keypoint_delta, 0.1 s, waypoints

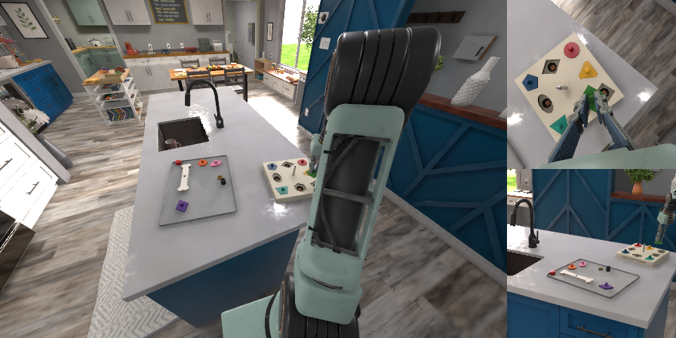R 275 493 577, 5 96 27, 98 0 -19, 14. Base. Head -16 41. Camera 630, 0 65 76, 100 0 0

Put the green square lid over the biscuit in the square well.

R520512495510499497484499504 B500500500 E501500
